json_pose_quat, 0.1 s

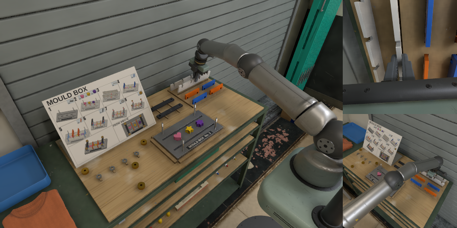R 798 -159 83, 20 0 -98, -98 -1 -20, 7. Camera -15 710 807, 59 -49 -64, -65 -76 0
{"arm": {"position": [0.798, -0.159, 0.083], "rotation": [0.074, -0.709, 0.698, -0.072], "gripper": 0.007}}

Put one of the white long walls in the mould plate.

{"arm": {"position": [0.763, -0.151, 0.116], "rotation": [0.065, -0.709, 0.698, -0.068], "gripper": 0.000}}
